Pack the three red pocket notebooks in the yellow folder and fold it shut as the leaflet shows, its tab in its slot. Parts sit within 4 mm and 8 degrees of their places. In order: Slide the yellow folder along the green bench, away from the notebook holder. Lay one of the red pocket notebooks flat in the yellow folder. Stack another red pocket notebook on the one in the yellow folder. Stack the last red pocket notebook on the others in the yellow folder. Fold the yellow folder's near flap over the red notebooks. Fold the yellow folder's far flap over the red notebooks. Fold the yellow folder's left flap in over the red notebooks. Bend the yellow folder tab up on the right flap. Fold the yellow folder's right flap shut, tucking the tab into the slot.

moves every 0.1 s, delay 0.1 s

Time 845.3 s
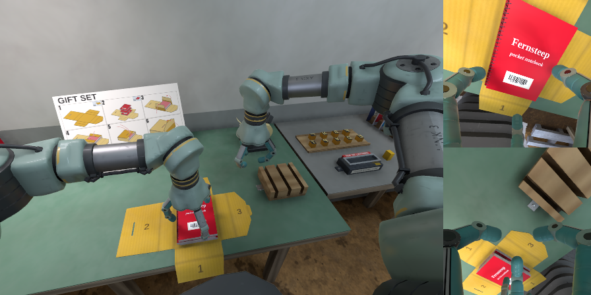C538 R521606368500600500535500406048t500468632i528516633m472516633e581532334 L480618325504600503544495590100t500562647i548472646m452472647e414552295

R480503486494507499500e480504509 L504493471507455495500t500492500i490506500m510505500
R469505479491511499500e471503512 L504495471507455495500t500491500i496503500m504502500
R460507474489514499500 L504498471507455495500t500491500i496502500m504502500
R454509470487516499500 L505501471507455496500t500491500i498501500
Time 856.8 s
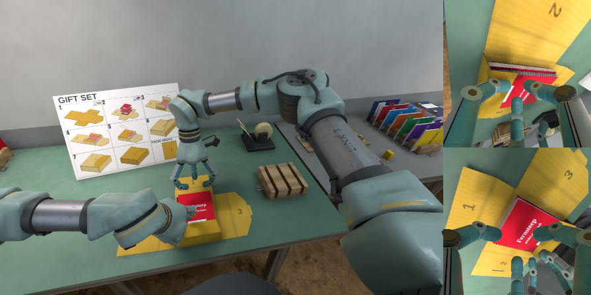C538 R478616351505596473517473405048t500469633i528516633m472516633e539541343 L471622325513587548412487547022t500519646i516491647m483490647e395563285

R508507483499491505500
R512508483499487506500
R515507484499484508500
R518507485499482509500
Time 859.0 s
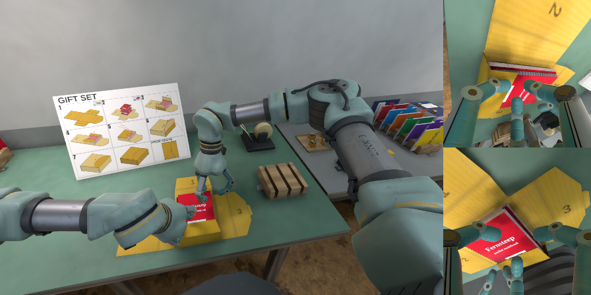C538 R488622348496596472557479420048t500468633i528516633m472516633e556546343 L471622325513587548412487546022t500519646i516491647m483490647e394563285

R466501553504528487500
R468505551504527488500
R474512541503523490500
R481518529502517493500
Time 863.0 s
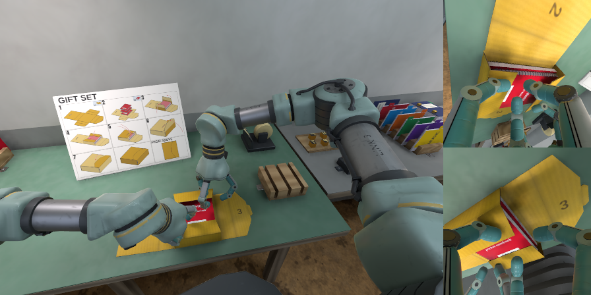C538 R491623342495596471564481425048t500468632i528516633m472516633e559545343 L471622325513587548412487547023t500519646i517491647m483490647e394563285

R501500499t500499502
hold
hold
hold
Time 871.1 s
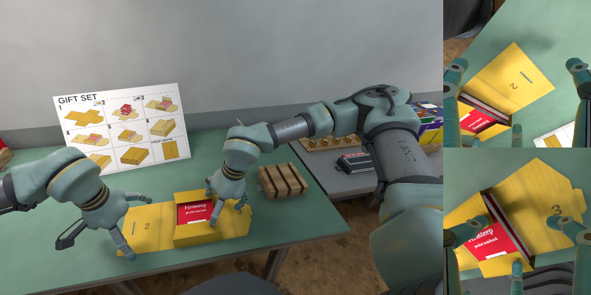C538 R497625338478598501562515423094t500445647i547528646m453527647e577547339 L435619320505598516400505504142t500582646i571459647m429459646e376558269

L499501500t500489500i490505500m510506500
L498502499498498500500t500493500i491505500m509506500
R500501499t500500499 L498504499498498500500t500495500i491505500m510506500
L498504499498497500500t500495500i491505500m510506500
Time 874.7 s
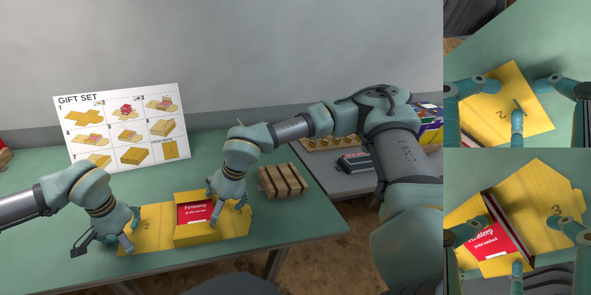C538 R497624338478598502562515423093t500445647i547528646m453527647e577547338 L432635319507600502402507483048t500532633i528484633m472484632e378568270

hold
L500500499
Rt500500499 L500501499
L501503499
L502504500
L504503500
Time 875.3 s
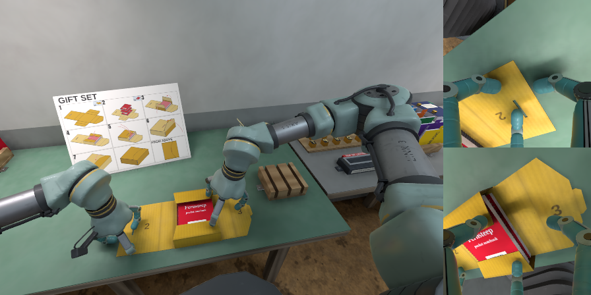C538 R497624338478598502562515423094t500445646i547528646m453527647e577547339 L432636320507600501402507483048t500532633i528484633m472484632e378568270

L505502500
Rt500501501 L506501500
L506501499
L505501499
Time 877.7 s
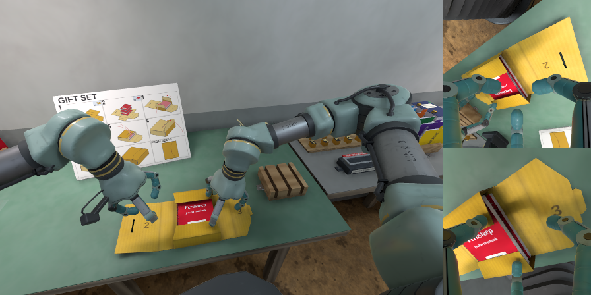C538 R497625338478598502562515423094t500445647i547528646m452527646e577547338 L455604323527596505405528484048t500531633i528484633m472484632e383558276

L548488504502505499500t500501500
L543496497505514498500
Rt500501500 L535502489510526497500
L524510478515539496500
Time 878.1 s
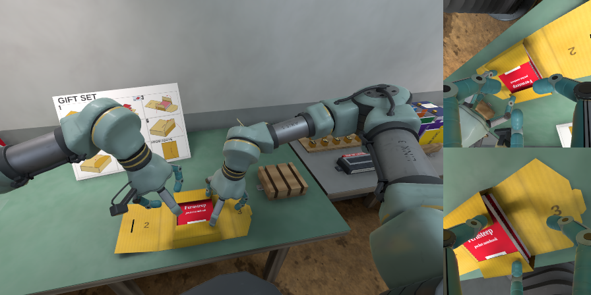C538 R497624338478598502562515423094t500445647i547528646m452527647e577547338 L469601325528596505405529491048t500532633i528484633m472484632e393556284

L514515471519550495500
L504520467521554495500
L498523468522554495500
Rm500501500 L492526473520547496500
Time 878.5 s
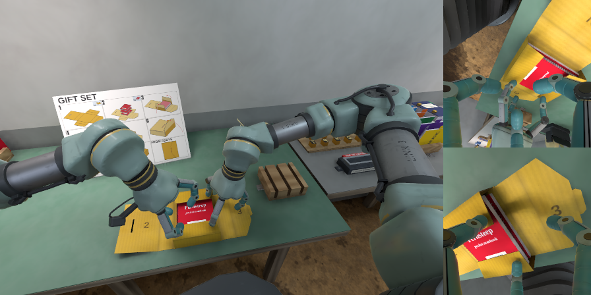C538 R497624338478598502562515423094t500445647i547528646m452527647e577547338 L474606317536593507414529543048t500532633i528484633m472484632e391560283

L490529478517539496500
L489529484513528497500
L492528489509519498500
L498523494
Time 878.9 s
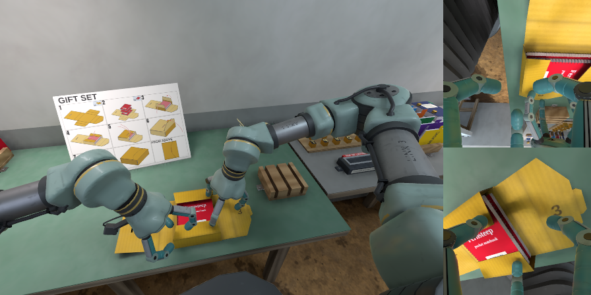C538 R497624338478598502562515423094t500445647i547528646m452528646e577547339 L471614311542590507440522577048t500532633i528484633m472484632e384566277

L504518498
L510512500501502500500
L514508501
L513504501
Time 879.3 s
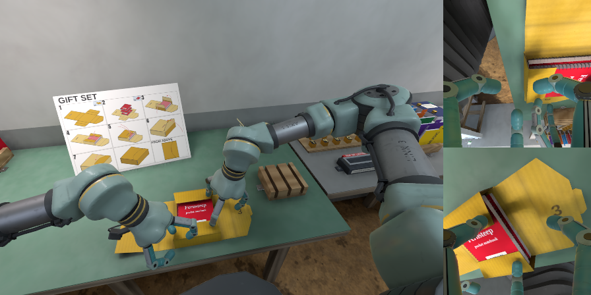C538 R497624338478598502562515423094t500445647i547528646m452528646e577547339 L473620310543590507446519582048t500532633i528484633m472484632e384571275

Rm500500501 L510502501
L506500500
hold
L501499499
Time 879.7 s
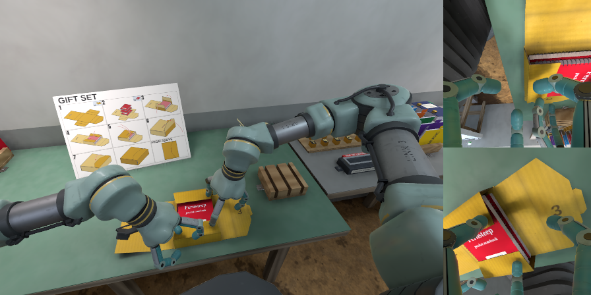C538 R497624338478598502562515423094t500445647i547528646m452527647e577547338 L476621311543590507446519582048t500532633i528484633m472484632e386572277

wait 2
L496497500499497500500
L490496501497493501500e495494497
L476495503494484502500e488491491
L463496506490475503500
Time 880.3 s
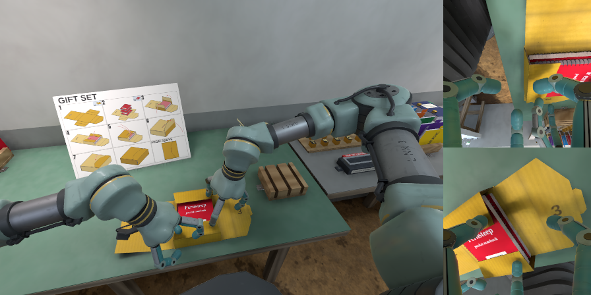C538 R497624338478598502562515423094t500445647i547528646m452527647e577547338 L475621311543590508444520580048t500532633i528484633m472484632e386572277

L449498508487465504500
L440500511484458505500
L434502512483454506500
L432504513482453506500
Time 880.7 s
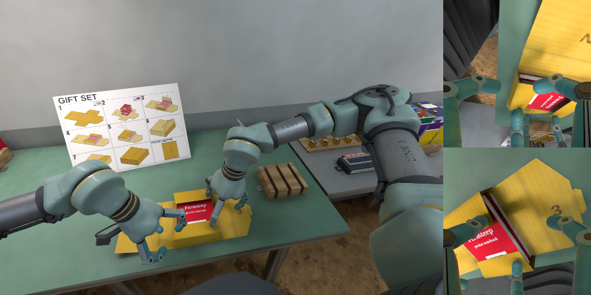C538 R497625338478598502562515423094t500445647i547528646m452527647e577547338 L462621313537592509422526557048t500532633i528484633m472484632e380569272

L433506512482454506500
L438509511483457505500
L449515509486465503500
L463521506490474501500
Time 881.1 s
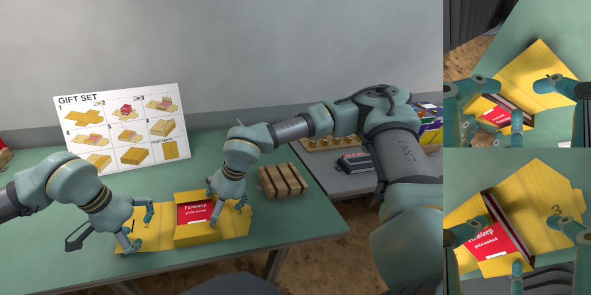C538 R497625338478598502562515423093t500445647i547528646m453527647e577547339 L442622318527596507404527509048t500532633i528484633m472484632e375568266

L478526503494484499500
L490526501498492498500
L498521500
L503515500
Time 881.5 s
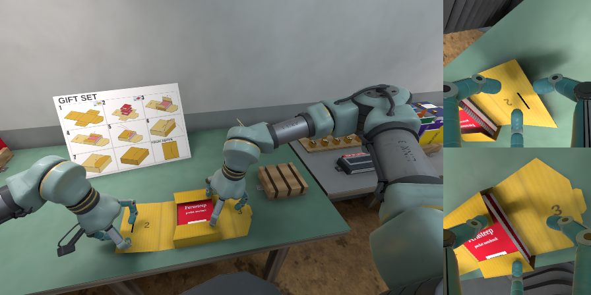C538 R497625338478598502562515423093t500445647i547528646m453528647e577547339 L433630319526596504405526484048t500532633i528484633m472484632e373571262

Rm499500500 L508508501
L511503501
L513500502
L513498501
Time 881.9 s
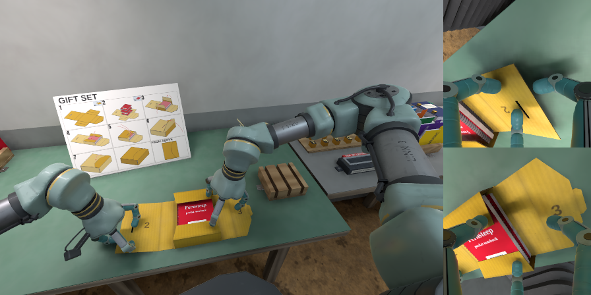C538 R497625338478598502562515423094t500445647i547528646m453528647e577547339 L434634320527596505405527483048t500532633i528484633m472484632e374574263

L512494501
L510489500
L508482500
L507475500
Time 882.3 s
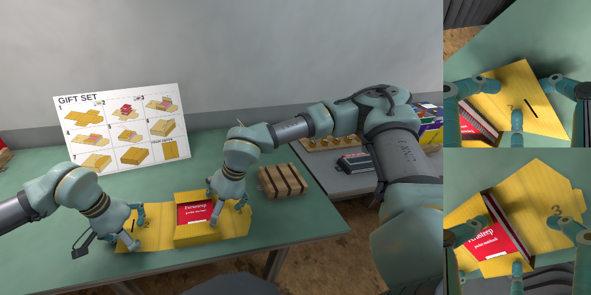C538 R497625338478598502562515423094t500445647i547528646m452527646e577547339 L438633320527596505405527484048t500532633i528484633m472484632e375574265

L509469501
L512465502
L518462503
L524460503
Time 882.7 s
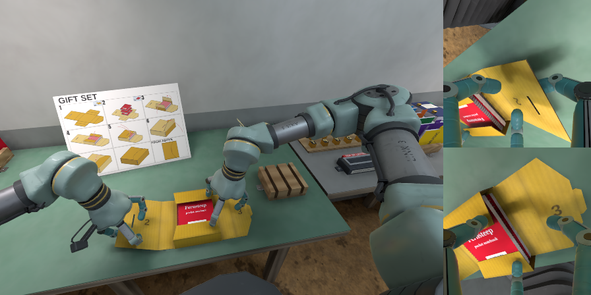C538 R497625338478598502562515423094t500445647i547528646m453527646e577547339 L440625321527596505405527484048t500532633i528484633m472484632e376570267

L531461504
L536463505
L541467506t500500501
L545471507
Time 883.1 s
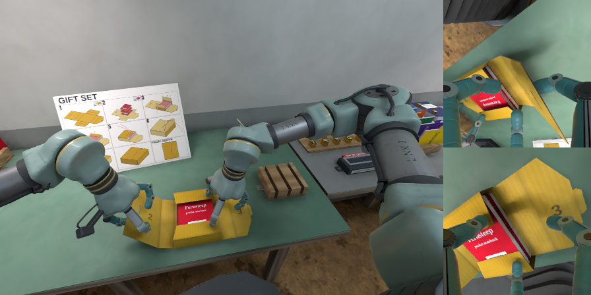C538 R497625338478598502562515423094t500445647i547528646m452527646e577547339 L448613322527596505405527484049t500532633i528484633m472484632e380564273

L547477506500501499500
L548483504502505499500
L544489498505514498500
Rm500500501 L539495490509525497500
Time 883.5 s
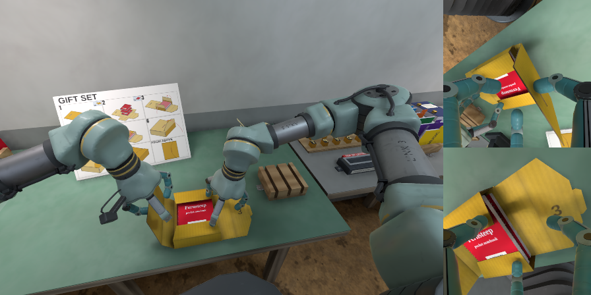C538 R497625338478598502562515423094t500445647i547528646m452527646e577547338 L462606325527596504405527485049t500533634i528484633m472484632e389560282

L529500480514539496500
L519505472518549495500
L509511468521554495500
L501516468522554495500t500499499
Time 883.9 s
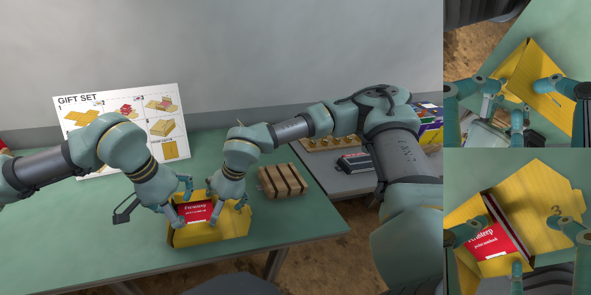C538 R497625338478598502562515423094t500445647i547528646m452527647e577547338 L472605321532595506407530519049t500533634i528484633m472484632e393560284

L494522472521548495500
L491526477518540496500
L490528484513529497500
L492527490509519498500
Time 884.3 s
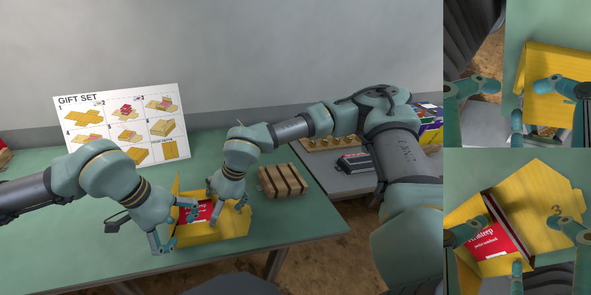C538 R497625338478598502562515423093t500445647i547528646m453527647e577547339 L472611312540591507432524569048t500532633i528484633m472484632e386565278

L497523494505511499500
L504519498t500501501
L510512500
L514508501
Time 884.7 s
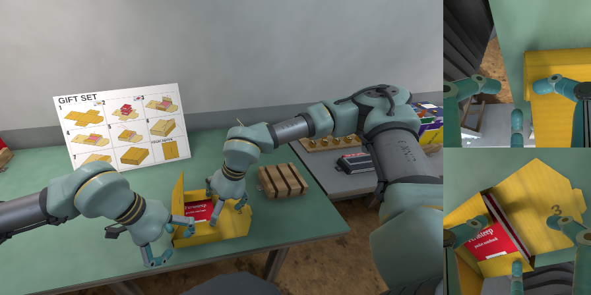C538 R497625338478598502562515423093t500445647i547528646m453527647e577547339 L471619310543590507445519581048t500532633i528484633m472484632e383571274

L513505501t500501501
L511503501
Lt500501501
hold
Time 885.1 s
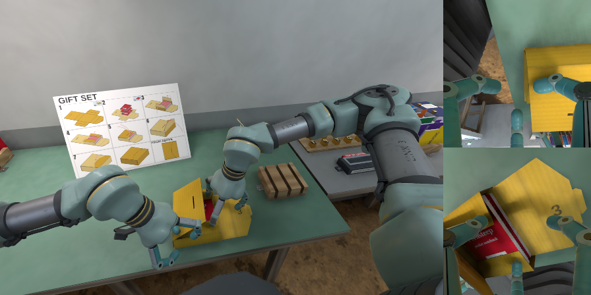C538 R497625338478598502562515423093t500445647i547528646m453527647e577547339 L475621311543590507446519582049t500532634i528484633m472484632e386573277

Lt500501502
Rm500501500
Rm500500499
hold
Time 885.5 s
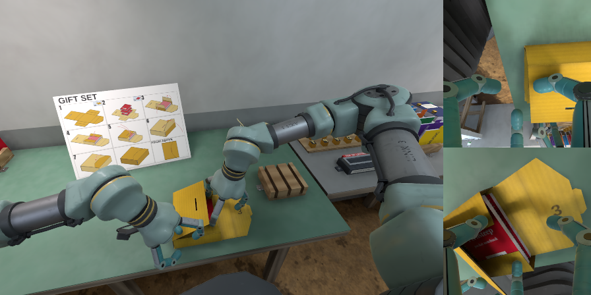C538 R497625338478598502562515423093t500445647i547528646m453527647e577547339 L476621311543590507446519582049t500533635i528484633m472484632e387573277

hold
Rm500500501 Lt500500501
hold
hold
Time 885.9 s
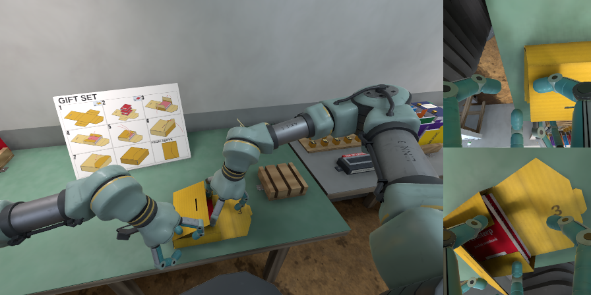C538 R497625338478598502562515423094t500446647i547528646m452527646e577547339 L476621311543590507446519582049t500532635i528484633m472484632e387573277

R500500499
R502499500 Lt500501500
R507497500t500499500
R514494501t500507500i493496500m507496500 L501500499
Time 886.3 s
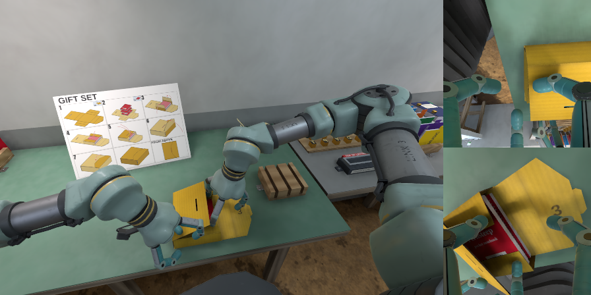C538 R497625338478598502562515423094t500445647i547528646m452527646e577547339 L476621311543590507446519582048t500532635i528484633m472484632e387573277

R522490503t500512499i490494498m511495499 L502502499
R528488504i490494497m511495498 L503503499
R530487504500500499500t500511493i490494492m511494493 L503505499
R528489504500500498500t500511490i489493488m512493487 L504505499
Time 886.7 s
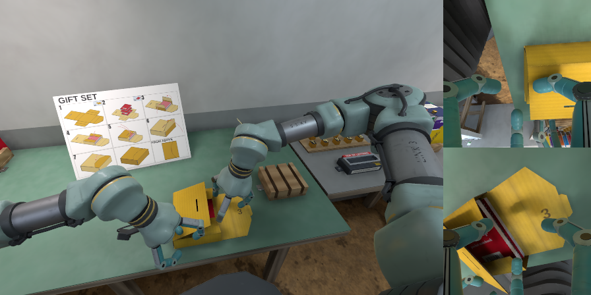C538 R502623339479598502562515423074t500455646i539523645m461523646e583546336 L476622311543590507446519582049t500532635i528484633m472484632e387573277

R522493503499500497500t500510488i495497494m507496491 L503505499
R516499502499500496500t500504495i496498494m503498494 L503505499
R512504502499500495500t500500499i498499497m501499497e499496500 L502504499
R509508502499500494500t500499501i498499497 L501503499
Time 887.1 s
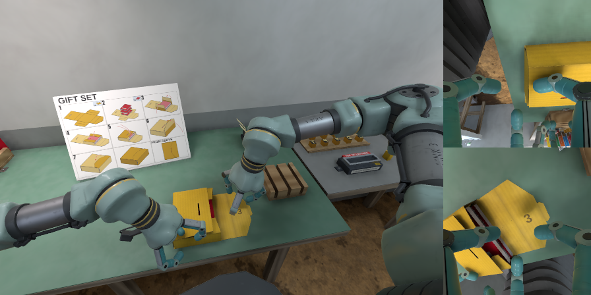C538 R510621340481598501562513423051t500467634i530517636m471517635e589544333 L477623311543590507446519582049t500532635i528484633m472484632e388574278

R508511501499500494500t500501498
R508513501499500494500t500503499i497498498m503498498 L501502499
R508515501499500494500t500506499i492495496m508495496
R508517501500500494500t500501498i501500500m500501500
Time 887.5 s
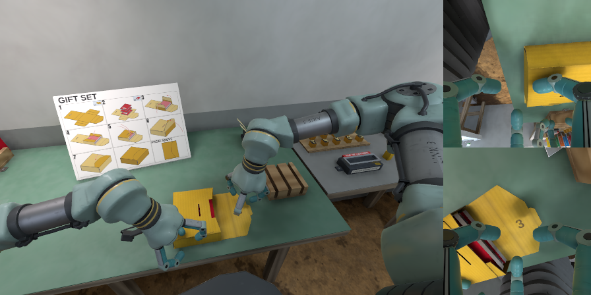C538 R513624341486599500563509423048t500467634i527516633m473516632e588544334 L477624311543590508445519582048t500532634i528484633m472484632e388574278

R508519501500499494500t500499499m498502501
R507520501500499495500
R506520501499499496500t500499500 Lt500501502
R504518500
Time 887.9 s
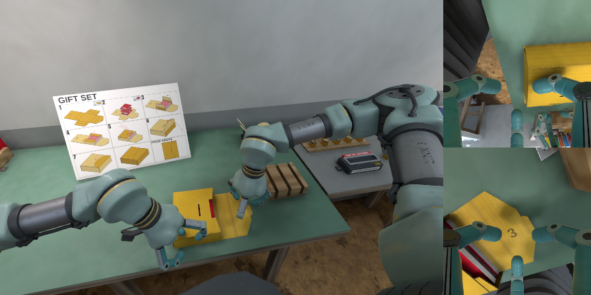C538 R515629342493600500564504423047t500468633i527515632m474516632e585545335 L477624311543590508445519582048t500532634i528484633m472484632e388574278

R503514499
R501509499
hold
hold
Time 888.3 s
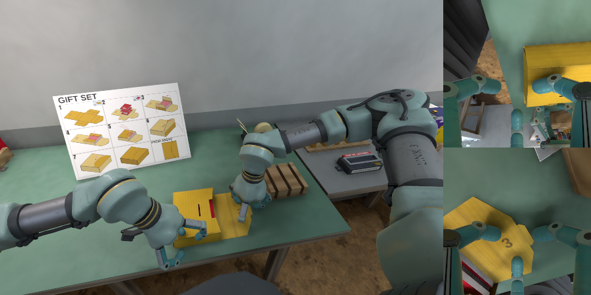C538 R517634342495600499564502423048t500468633i528516632m473516632e584548335 L477624311543590508445519582048t500531634i528484633m472484632e388574278

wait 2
R500499499
R499500499 L500502498t500502502
R499501499500500501500 Le499500499
R498503499 L500503498
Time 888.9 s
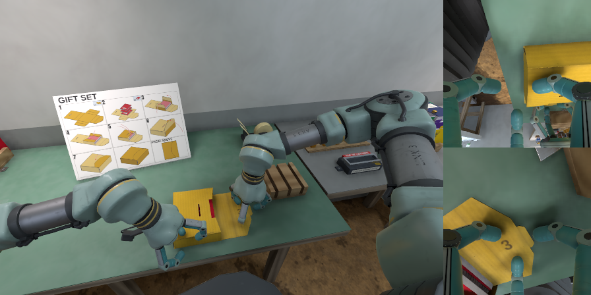C538 R517635342495600499564502423048t500468633i528516632m473516632e584548336 L477624311543590508445518582048t500531634i528484633m472484632e388574278

R497502498 Lt500503502
R496502498500501501500 L501504498
R494501498
R494501498
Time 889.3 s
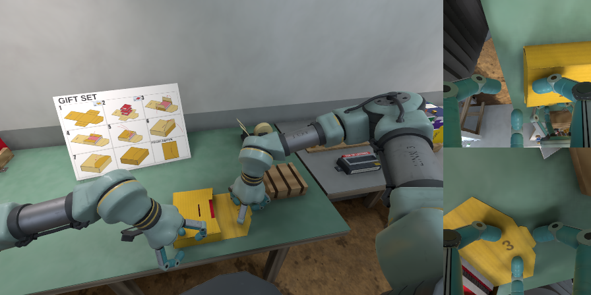C538 R516636342494600499564503423048t500468633i528516632m473516632e584549336 L477624311543590508445518582048t500531634i528484633m472484632e388574278

R494501498500500500500 Lt500503502
R495501498500500499500
R497501498501500498500i500501502
R497501498501500497500 L500503498
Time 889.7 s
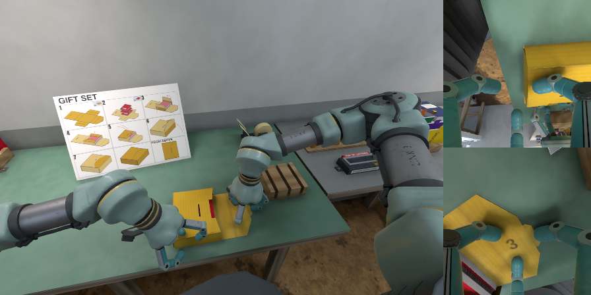C538 R514636342494600499564503423049t500468633i529516632m473516632e582549337 L477624311543590509445518582048t500531633i528484633m472484632e388574278

R498500498501500495500i498500502 Lt500503502
R498500498501500494500
R498500498501500492500i497499501
R498499498501500492500
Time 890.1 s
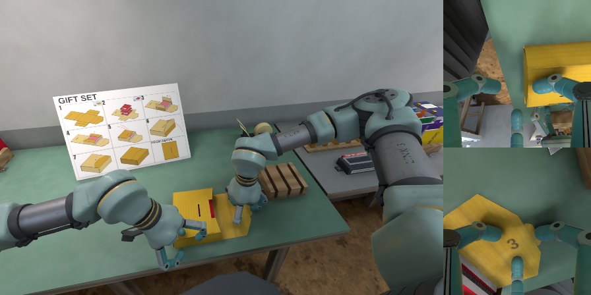C538 R514636342499600500564501423049t500468633i530517633m473516632e579549338 L477624311543590508445518582048t500531633i528484633m472484632e388574278

R497499498501500491500i496499500
R497499498501500491500t500499501i496498499m499500501
R497499498501500492500
R497499498501499493500i495498498
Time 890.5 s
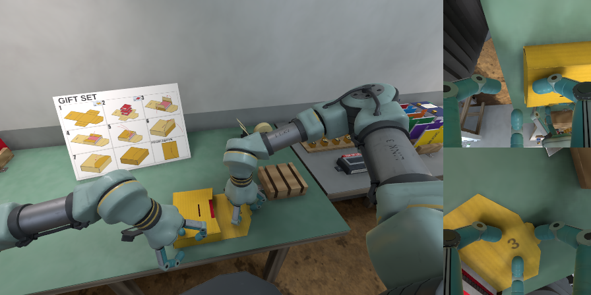C538 R514636342508600501564496423049t500469632i530517635m473516632e573547340 L477624311543590508445518582048t500531633i528484633m472484632e388574278

R498499498t500498501i495497497m498500501
R500498498500499499500i496498497
R504498499500500503500i501500499
R507497500499500506500m498500501
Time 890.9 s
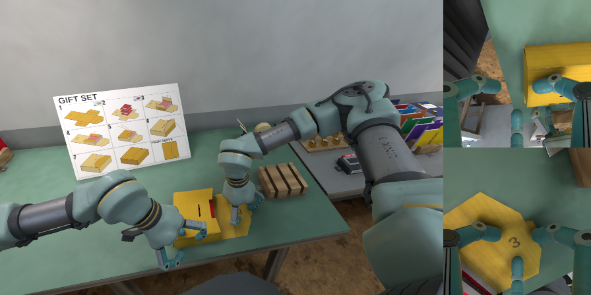C538 R513636341512599502564494423046t500468632i525515632m473516632e569546341 L477624311543590508446518582048t500531633i528484633m472484632e388574278

R509497500499501509500t500499501i502501501
R509498500498500510500 Lt500503502
R508499500498500510500t500501500m501500500
R506500500499500508500t500501499
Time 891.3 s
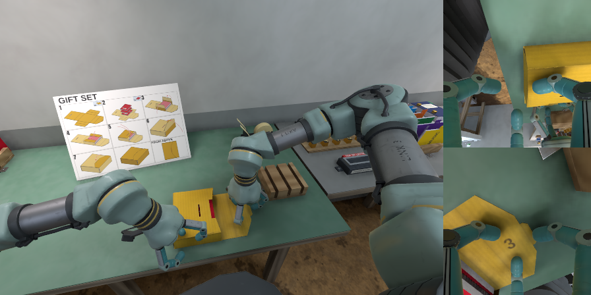C538 R516635342503600501564499423049t500467634i527516633m472516633e577547339 L477624311543590508446518582048t500531633i528484633m472484632e388574278

hold
Lt500502502
hold
hold
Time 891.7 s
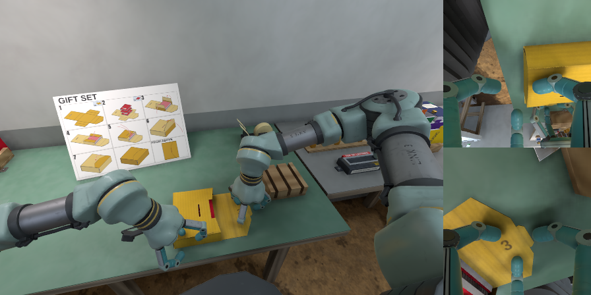C538 R517636342497600500564502423048t500468633i527516633m472516633e582548337 L477624311543590508446518582048t500531633i528484633m472484632e388574278

R500499499500500501500
R500500499
R499501499499500502500
R498502499499499503500 L500503498
R496502499499499503500
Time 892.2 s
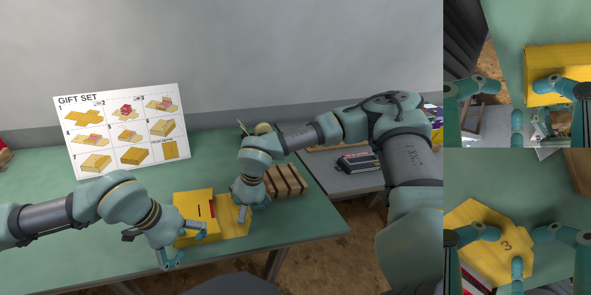C538 R517636342496600499564502423048t500468633i527516633m472516633e583549336 L477624311543590508446518582048t500531633i528484633m472484632e388574278

R495501498
R494501497500500502500
R493501497 Lt500502502
R494501497i501500501m499500500
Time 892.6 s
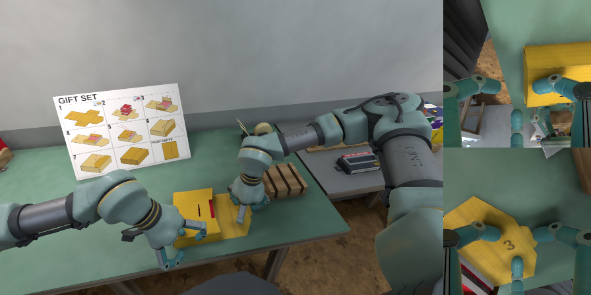C538 R515636342493600499564503424048t500468633i527516632m473516633e583550336 L477624311543590508445518582048t500531633i528484633m472484632e388574278

R495501498
hold
Ri500500501
hold
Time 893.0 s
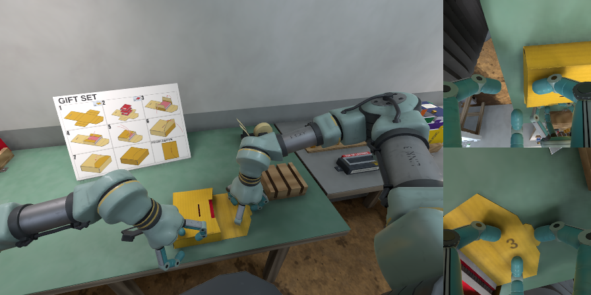C538 R514636342493600499564504423050t500468632i529517632m472516633e582550337 L477624312543590508445518582048t500531633i528484633m472484632e388574278

Ri499499501
Ri498499502
hold
Ri498498502
Ri497498502
Lt500501502
hold
R498502498500500500500i497498501
R498502498500500499500
R498502498500500498500i497497501 Lt500502502
R498502498500500497500
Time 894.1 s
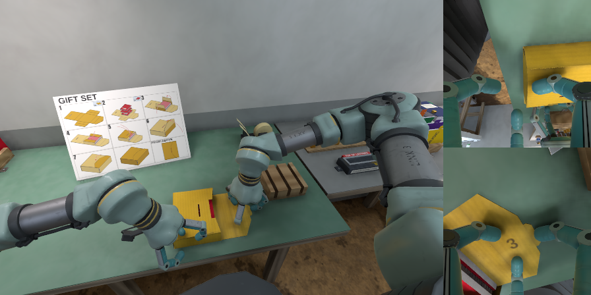C538 R514636342494600499564503423049t500468633i529517633m472516633e582550337 L477624312543590509445518582047t500531633i528484633m472484632e388574278

R498501498500500496500i496497501
R498501499501500495500e484494506
R497500499501500495500
R497500499501500495500
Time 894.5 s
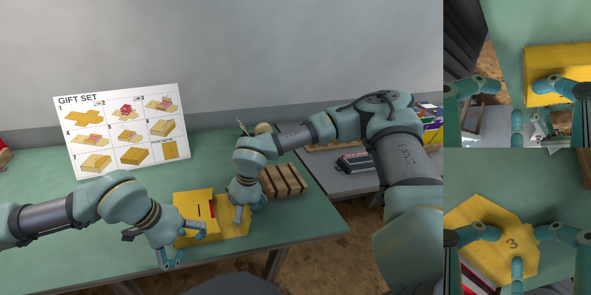C538 R514636342498600499564501423049t500468633i529516633m472516633e579549338 L477624312543590508445518582047t500531633i528484633m472484632e388574278

R497500499501499496500
Ri495497499
Rt500500501i495497498
hold
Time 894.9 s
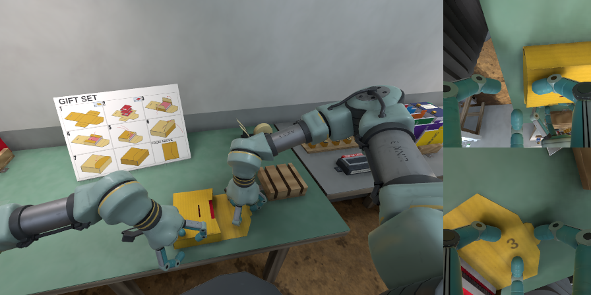C538 R512639341503600500565498424049t500468632i529517635m472516632e574549339 L475627311543590509445518582047t500531633i528484633m472484632e386576277

Ri494497497
hold
Ri494496496
hold
